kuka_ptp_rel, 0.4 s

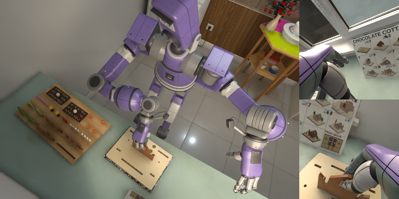R joints 83 19 -77 122 24 -97 97, 437 67 128, 4 25 -97, 100 -9 2, 2, tips 15 38 125, 23 56 125, 6 56 125, -10 43 56. L joints 100 69 -32 109 62 -114 50, 463 399 397, 0 0 -100, -86 -50 0, 96, tips 15 12 123, 21 -106 124, 4 -106 125, -13 -107 122. Torso joints 435. Base. Camera 802 145 1057, -55 -16 -82, -47 87 14

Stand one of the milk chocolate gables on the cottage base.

R: PTP_REL {A1 -0.78, A2 -0.11, A3 -0.43, A4 -0.88, A5 -0.59, A6 0.65, A7 0.13}
R: GRIP(0.0)
